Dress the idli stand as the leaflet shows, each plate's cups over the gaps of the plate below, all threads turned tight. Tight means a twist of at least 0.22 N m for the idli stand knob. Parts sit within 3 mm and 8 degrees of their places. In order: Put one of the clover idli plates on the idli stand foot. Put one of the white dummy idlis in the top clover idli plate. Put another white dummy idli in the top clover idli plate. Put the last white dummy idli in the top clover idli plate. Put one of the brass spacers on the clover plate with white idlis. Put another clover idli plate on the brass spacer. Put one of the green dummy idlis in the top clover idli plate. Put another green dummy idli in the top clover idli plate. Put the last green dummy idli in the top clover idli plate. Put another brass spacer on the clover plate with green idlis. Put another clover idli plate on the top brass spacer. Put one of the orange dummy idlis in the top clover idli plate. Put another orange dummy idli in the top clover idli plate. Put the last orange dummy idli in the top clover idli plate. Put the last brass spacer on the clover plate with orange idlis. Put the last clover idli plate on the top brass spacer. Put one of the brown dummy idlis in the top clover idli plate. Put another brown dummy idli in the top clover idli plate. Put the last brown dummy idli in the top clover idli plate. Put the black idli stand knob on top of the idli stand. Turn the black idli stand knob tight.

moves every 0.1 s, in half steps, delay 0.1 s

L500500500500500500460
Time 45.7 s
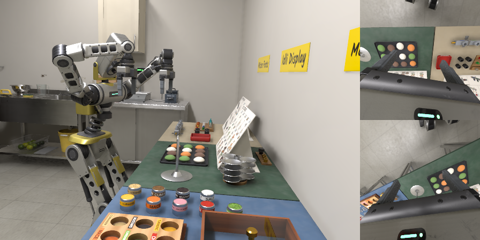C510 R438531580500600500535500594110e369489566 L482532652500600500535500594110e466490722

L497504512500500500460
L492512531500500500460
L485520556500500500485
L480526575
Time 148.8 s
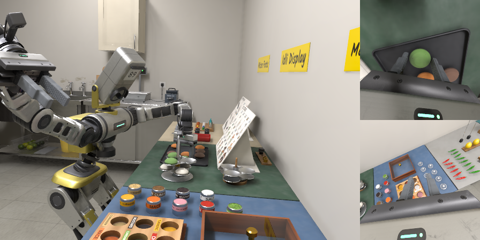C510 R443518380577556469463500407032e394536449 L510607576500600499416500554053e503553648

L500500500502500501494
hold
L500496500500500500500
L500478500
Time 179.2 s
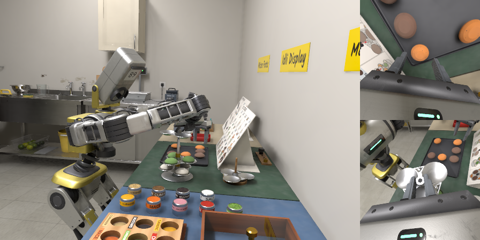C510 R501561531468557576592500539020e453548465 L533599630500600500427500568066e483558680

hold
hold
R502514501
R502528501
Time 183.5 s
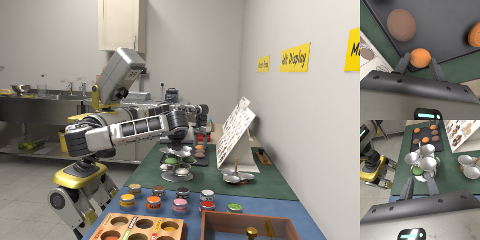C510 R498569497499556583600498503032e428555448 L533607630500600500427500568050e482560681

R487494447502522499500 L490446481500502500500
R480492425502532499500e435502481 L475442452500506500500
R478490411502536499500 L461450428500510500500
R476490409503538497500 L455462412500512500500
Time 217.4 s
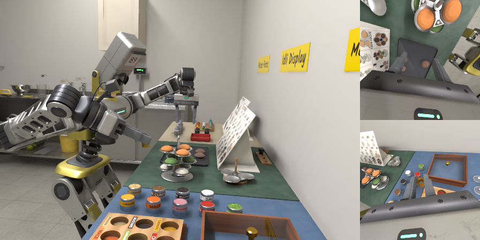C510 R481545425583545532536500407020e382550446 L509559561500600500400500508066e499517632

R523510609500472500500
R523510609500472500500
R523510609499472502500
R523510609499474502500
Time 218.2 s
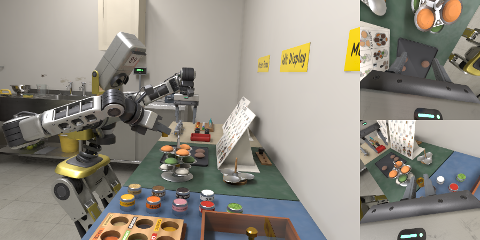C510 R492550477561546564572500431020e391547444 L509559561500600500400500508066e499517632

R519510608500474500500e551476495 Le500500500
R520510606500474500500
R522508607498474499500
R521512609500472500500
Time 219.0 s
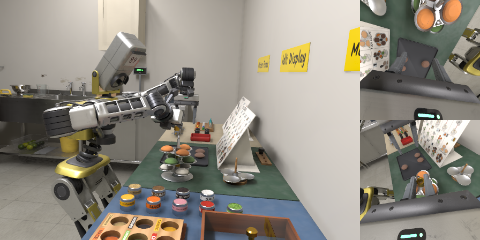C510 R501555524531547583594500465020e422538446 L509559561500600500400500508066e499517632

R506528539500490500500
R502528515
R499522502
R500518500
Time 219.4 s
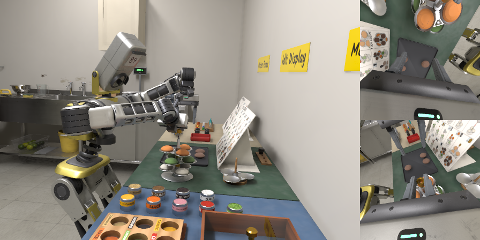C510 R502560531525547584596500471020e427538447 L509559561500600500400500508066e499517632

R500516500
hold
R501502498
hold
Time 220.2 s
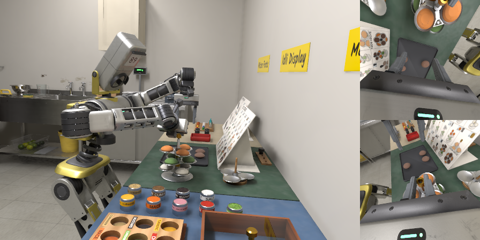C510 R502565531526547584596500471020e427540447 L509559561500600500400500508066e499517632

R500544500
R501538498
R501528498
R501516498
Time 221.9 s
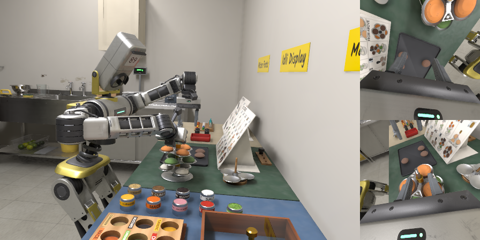C510 R502570524526547584596500470040e423544446 L512564569500600500400500496066e500520639

R590518474495510503500 L539560580500464500500
R600534489493512502500 L539560580500462500500
R600540495494514500500 L539558580500462500500
R599544499496514501500 L537558580500464500500
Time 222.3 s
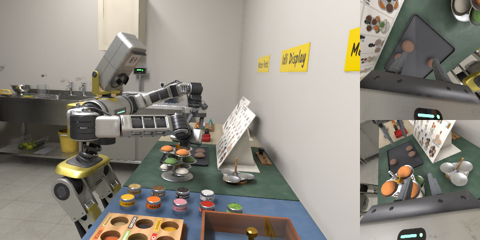C510 R522574517532551580593501463040e438543452 L522579588500600500407500464066e496529658

R599548501495512503500 L539560580500464500500
R599548501493512502500 L538558576500464500500e478524546
R597546501493512502500 L532556568502468501500
R593548501494512500500 L523548547502478501500
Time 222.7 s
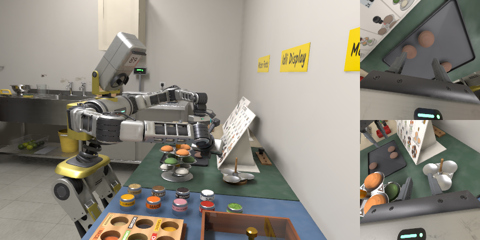C510 R541582517537554576590501456040e450546459 L529590604500600499418499443066e493534666

R583546505496512501500 L512540526500488500500
R560540509498508501500 L506522510
R534532511498506499500
R515520506 L500498500
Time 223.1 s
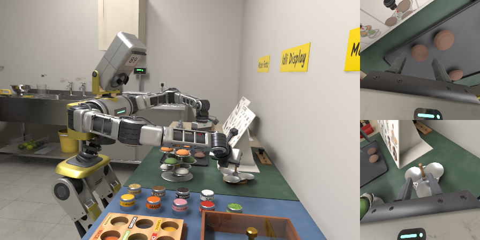C510 R558592518541557571586501450040e464552473 L532599611500600500425499434066e491538670

hold
R502500501500500500500
hold
hold
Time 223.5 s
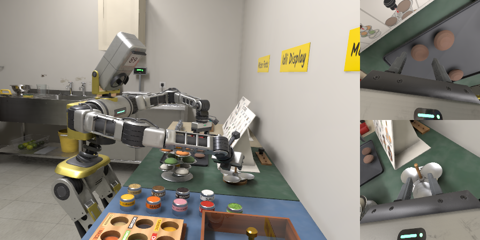C510 R560594519542557570586500449040e465553475 L532599611500600500425500434066e491538670

R509516515
R517530529
R517538529
R510534517
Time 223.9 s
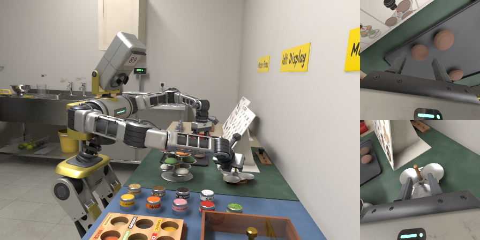C510 R562597522542557570586500449040e467555479 L532599611500600500424500434066e491538670

R504522507
hold
hold
hold
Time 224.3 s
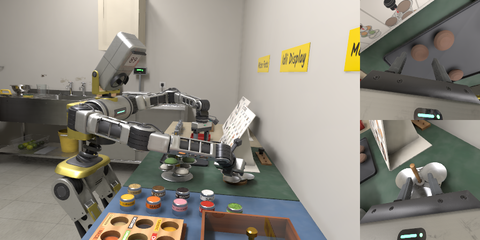C510 R563602524542557570586500449040e469558482 L532599611500600500424500434066e491538670

R499502498500500500460
hold
R500500500
hold
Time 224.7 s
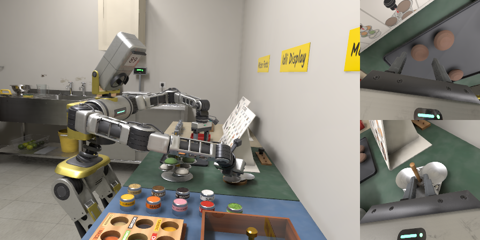C510 R563602524542557570586500449020e469558482 L532599611500600500424500434066e491538670

R500486500
R500462500
R500436500e499456489
R499418502
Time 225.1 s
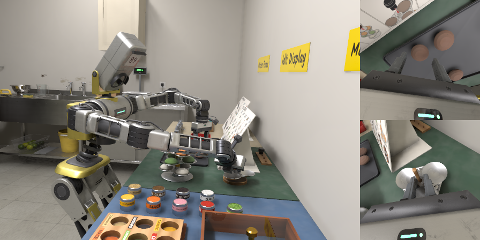C510 R563595524542557570586500449020e468554481 L532599611500600500424500434066e491538670

R500408500
R496406499
R479414503
R449432507500502500500
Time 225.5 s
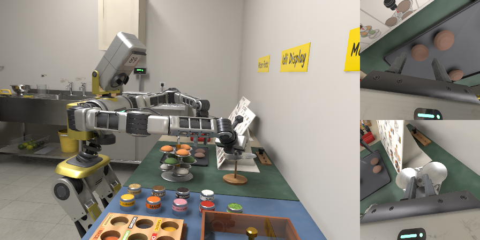C510 R562577524542557570586500449020e468545479 L532599611500600500424500434066e491538670

R426448507500504500500
R409458509500504500500
R398466513500504500500
R393468515e417456445
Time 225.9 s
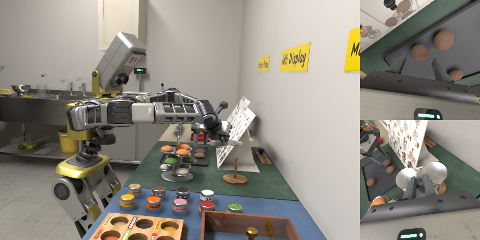C510 R542566526545557568583499445020e450533462 L532599611500600500424500434066e491538670

R393468515502502501500e417458455
R393468515501504502500
R393468513499504502500
R398470513498504499500
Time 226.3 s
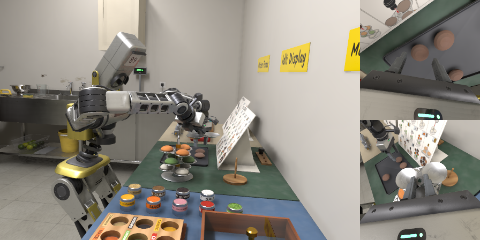C510 R522559529547557567582500442020e437526455 L532599611500600500424500434066e491538670

R408480513500504500500
R429498510
R455516507499500502500
R481522503
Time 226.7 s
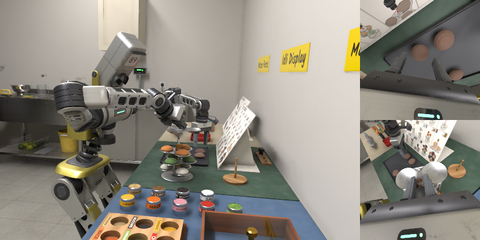C510 R504557531549557566580500440020e421523450 L532599611500600500424500434066e491538670

R496520501
R501518498
R501514498e499496502
R500508500e499494502
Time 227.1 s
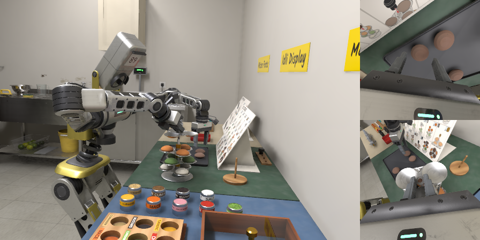C510 R502561531549557566580500440020e420524449 L532599611500600500424500434066e491538670

hold
hold
R499512498
R499522498
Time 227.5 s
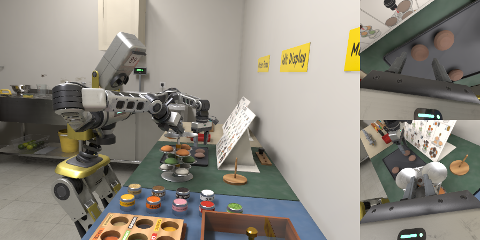C510 R503562531549557566580500440020e420524449 L532599611500600500424500434066e491538670

R501528498
R500528500
R501526498
R501518498
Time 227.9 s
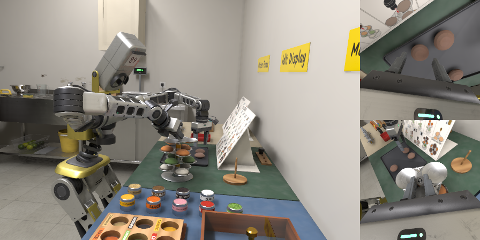C510 R502568531549557566580500440020e421526449 L532599611500600500424500434066e491538670

R501510498
hold
hold
hold
R501500498500500500512
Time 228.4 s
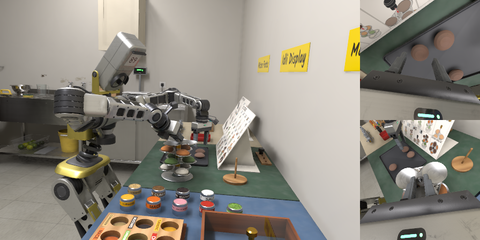C510 R502570531549557566580500440020e421527449 L532599611500600500424500434066e491538670

hold
hold
hold
R493492494
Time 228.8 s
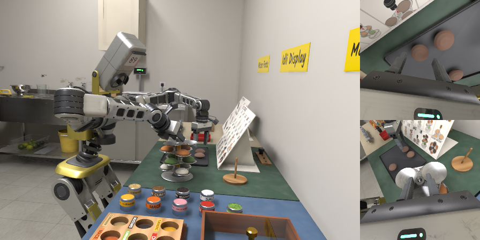C510 R502570531549557566580500440032e421527449 L532599611500600500424500434066e491538670

R484478481
R475462462498502499500
R467452446498504501500
R464446433497510505500
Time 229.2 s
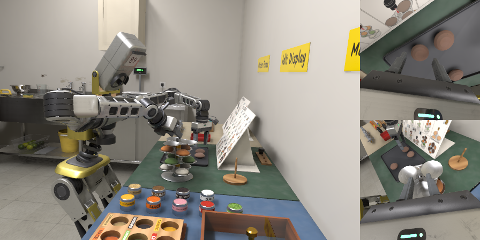C510 R498564525550558565580500439032e415529447 L532599611500600500424500434066e491538670

R467448421496516507500
R470450416496518509500
R471452414493520511500
R474456419494518509500 L500510500
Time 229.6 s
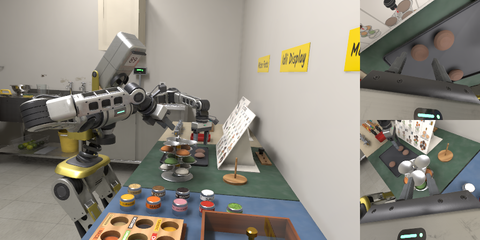C510 R491552507553562557572502431032e400535445 L532599611500600500424500434066e491538670

R477462430496516507500 L500528500
R482470444496514507500 L500540500
R487478462497510505500 L500540500
R493488478497506503500 L499526502
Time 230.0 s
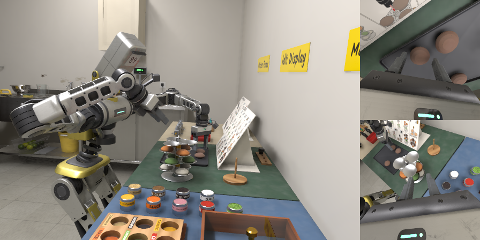C510 R486544493556567548563503422032e394539444 L532606611500600500424500435066e492541670

L500512500
hold
R500500500
hold
L500500500500500500494
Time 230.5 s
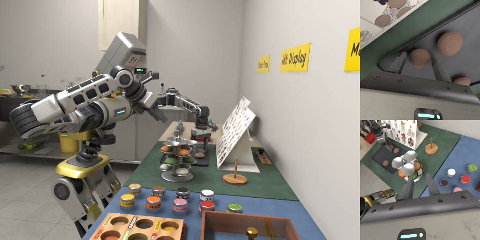C510 R486544492556568547562503422032e394539444 L532607611500600500424500434066e492541670

hold
L500500500500500500494
hold
L500500500500500500494
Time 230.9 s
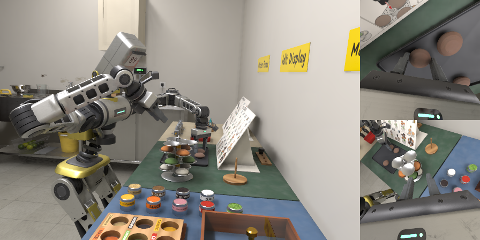C510 R486544491556568547562503422032e394539444 L532607611500600500424500434054e492541670

hold
hold
hold
R496494491499502502500 L500486500500500500494
R491486473499506504500 L498462499
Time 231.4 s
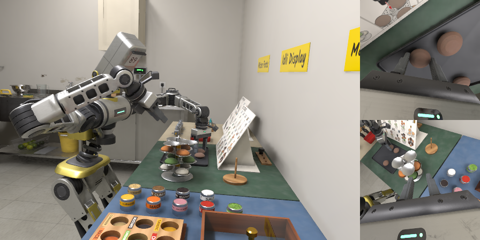C510 R486544492556568547562503422032e394539444 L532607611500600500424500434052e492541670

R482472450497512505500 L491442485500504500500
R474460427494516507500 L480434460500510500500
R470452416494520509500 L467436436500516500500e517466465
R469452413494520509500 L461444421500520500500e523464452
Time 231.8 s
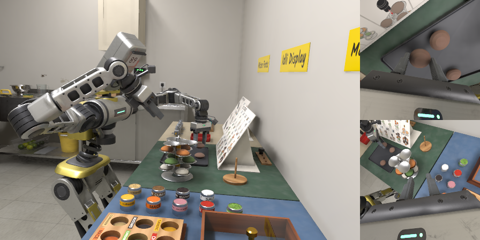C510 R482538481557571541556503417032e393540445 L530596607500600500422500437052e492538668

R469452413494520509500 L456452414500522500500e525466444
R469452413494520509500 L455454412500524500500
R468452415494520509500 L457454412500524500500
R470452418494520509500 L457454412499522502500
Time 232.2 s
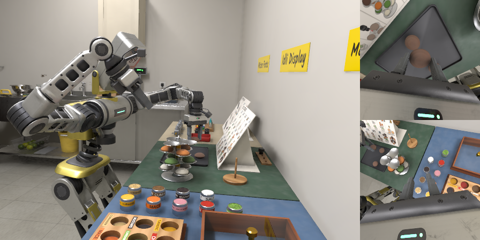C510 R475527462558576529542502409032e393537445 L521585589500600500413500451052e497530657

R475458423494518509500 L457454412500522500500
R478464434494516509500 L455454412500524500500
R482472452496512507500 L455454412500524500500e504466420
R489482470497508503500 L457454412498524499500e498466419
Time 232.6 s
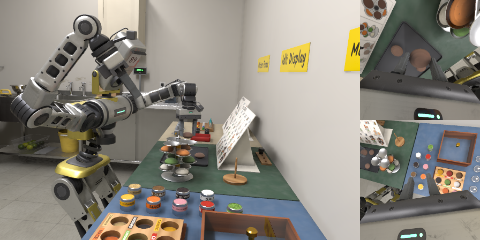C510 R469518446556581518530501405032e395531446 L511575569500600501406500467052e501524640

R496492484 L457454412498522499500
R500496494 L455454412499522502500
L457458410499524502500
L460464407500524500500
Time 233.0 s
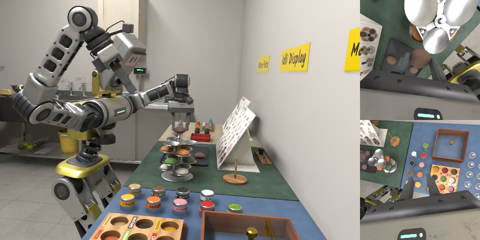C510 R468515441555582515526500404032e396528446 L502565550500600500401500484052e500517621

L467480405498526499500
L476502401498526499500
L489530415500522500500
L500552444500516500500
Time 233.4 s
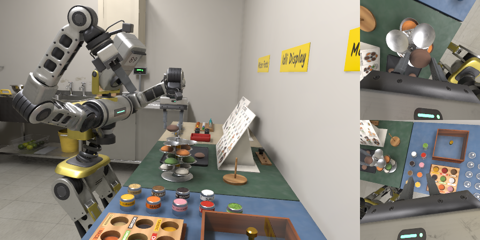C510 R467515441555582515526500404032e396528446 L494560529499600500400499503052e495516600

L505556472498508499500
L504544491
L502526499
L499510502
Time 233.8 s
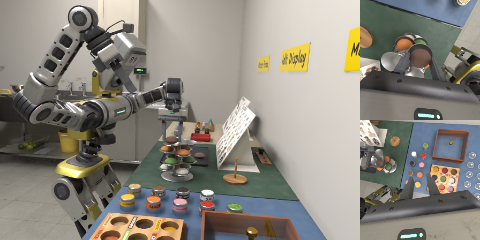C510 R468515441555582515526500404032e396528446 L494571521500600500401500511052e494522592

L499502502
hold
hold
L500500500500500500514
hold
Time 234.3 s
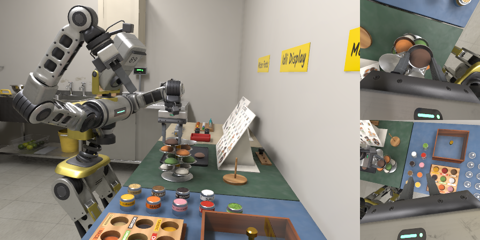C510 R468515441555582515526500404032e396528446 L494572521500600500401500511052e494523593

hold
hold
L502488501
L501468502
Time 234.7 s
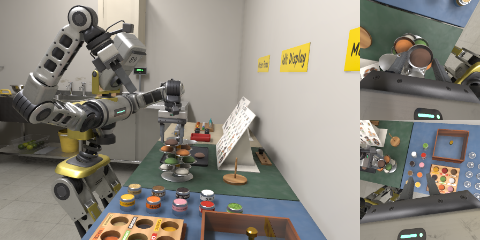C510 R468515441555582515526500404032e396528446 L494572521500600500401500511066e494522593

L512462518500494500500
L531472547500484500500
L547488572500478500500
L553502582500474500500
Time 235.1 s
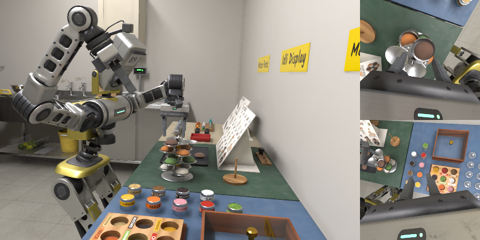C510 R467515441555582515526500404032e396528446 L497566525500600500400500505066e495520597

L552512584500472500500e521496578
L552516584502472501500
L551520583502472501500
R500500500 L548528585500472500500
